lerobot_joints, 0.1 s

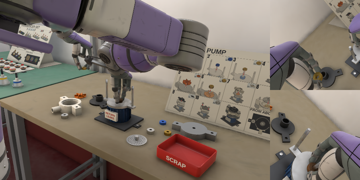R joints 81 29 -94 104 34 -64 69, 469 2 90, 0 0 -100, 94 33 0, 18, tips 15 30 124, 24 61 125, 6 64 126, -10 40 63. L joints 103 60 -105 121 52 -55 59, 459 177 185, 0 1 -100, -97 26 0, 13, tips 15 -33 124, 24 -62 125, 6 -60 125, -10 -43 56. Torso joints 521. Base. Camera -167 -525 416, 77 55 -33, 59 -81 3
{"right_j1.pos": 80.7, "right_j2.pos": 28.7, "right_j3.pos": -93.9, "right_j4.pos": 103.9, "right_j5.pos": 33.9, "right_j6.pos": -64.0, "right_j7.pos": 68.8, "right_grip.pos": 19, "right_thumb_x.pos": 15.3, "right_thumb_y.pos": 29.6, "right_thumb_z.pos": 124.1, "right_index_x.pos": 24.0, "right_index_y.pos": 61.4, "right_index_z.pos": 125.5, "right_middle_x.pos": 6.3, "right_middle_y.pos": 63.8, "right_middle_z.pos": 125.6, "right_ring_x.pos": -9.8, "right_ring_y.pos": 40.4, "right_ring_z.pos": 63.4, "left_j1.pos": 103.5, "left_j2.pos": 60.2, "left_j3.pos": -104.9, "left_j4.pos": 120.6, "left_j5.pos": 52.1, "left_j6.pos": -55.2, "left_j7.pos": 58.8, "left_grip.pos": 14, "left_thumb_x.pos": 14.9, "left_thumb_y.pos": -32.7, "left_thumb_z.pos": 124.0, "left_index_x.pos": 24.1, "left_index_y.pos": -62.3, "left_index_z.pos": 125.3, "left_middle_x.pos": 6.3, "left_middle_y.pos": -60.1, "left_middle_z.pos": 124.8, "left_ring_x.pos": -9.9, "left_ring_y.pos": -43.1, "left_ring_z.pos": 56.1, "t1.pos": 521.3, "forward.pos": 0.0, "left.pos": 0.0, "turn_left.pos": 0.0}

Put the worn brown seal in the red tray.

{"right_j1.pos": 81.4, "right_j2.pos": 29.0, "right_j3.pos": -93.4, "right_j4.pos": 104.7, "right_j5.pos": 34.8, "right_j6.pos": -64.8, "right_j7.pos": 68.5, "right_grip.pos": 3, "right_thumb_x.pos": 16.1, "right_thumb_y.pos": 38.3, "right_thumb_z.pos": 122.5, "right_index_x.pos": 23.2, "right_index_y.pos": 57.1, "right_index_z.pos": 124.3, "right_middle_x.pos": 6.3, "right_middle_y.pos": 58.7, "right_middle_z.pos": 123.5, "right_ring_x.pos": -9.8, "right_ring_y.pos": 40.4, "right_ring_z.pos": 60.4, "left_j1.pos": 103.5, "left_j2.pos": 60.2, "left_j3.pos": -104.9, "left_j4.pos": 120.6, "left_j5.pos": 52.1, "left_j6.pos": -55.2, "left_j7.pos": 58.8, "left_grip.pos": 0, "left_thumb_x.pos": 16.7, "left_thumb_y.pos": -42.7, "left_thumb_z.pos": 121.1, "left_index_x.pos": 23.0, "left_index_y.pos": -54.6, "left_index_z.pos": 122.5, "left_middle_x.pos": 6.1, "left_middle_y.pos": -57.7, "left_middle_z.pos": 123.0, "left_ring_x.pos": -9.9, "left_ring_y.pos": -43.2, "left_ring_z.pos": 56.0, "t1.pos": 521.3, "forward.pos": 0.0, "left.pos": 0.0, "turn_left.pos": 0.0}
